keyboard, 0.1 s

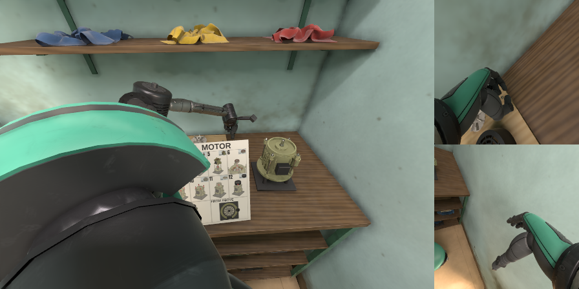R 420 105 -261, 0 100 0, 76 0 66, 96, tips 15 -12 123, 21 106 124, 4 106 125, -13 107 122, -28 104 102. L 85 504 688, 0 100 0, -18 0 -98, 4, tips 18 -33 107, 18 -61 108, 6 -43 74, -10 -40 66, -21 -39 59. Base. Head 57 39. Camera 586, 0 63 77, 100 1 0

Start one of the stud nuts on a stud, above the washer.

L> a11 f9 w7 e2 x1
